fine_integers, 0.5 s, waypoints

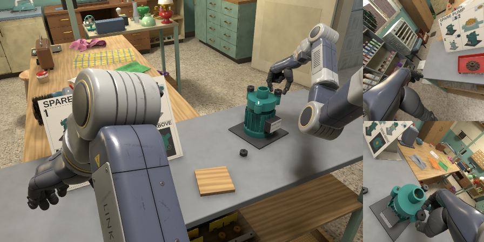R 384 -577 185, -1 -1 -100, 99 -14 -1, 18, tips 15 24 124, 15 70 126, 7 43 71, -10 40 65, -22 39 58. L 513 240 329, 0 0 -100, -100 -3 0, 96, tips 15 12 123, 21 -106 124, 4 -106 125, -13 -107 122, -28 -104 102. Base. Camera 224 432 667, 42 -73 -53, -88 -47 -4
38363,-57694,18472,23646,20637,-178,1787,1467,2399,12431,1478,7031,12584,664,4341,7097,-982,4024,6456,-2159,3906,5808,51306,23964,32886,22538,-21839,-39,9600,1506,1199,12309,2109,-10567,12423,400,-10621,12530,-1253,-10690,12154,-2814,-10437,10222,0,0,0

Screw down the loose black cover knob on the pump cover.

38226,-57894,18064,13780,28231,-75,902,1483,2757,12445,1470,6184,12584,664,4341,7397,-984,4021,6552,-2158,3925,5927,51320,23891,32918,22513,-21871,-41,9600,1506,1199,12309,2109,-10567,12423,400,-10621,12530,-1253,-10690,12154,-2814,-10437,10222,-7,-1,-5
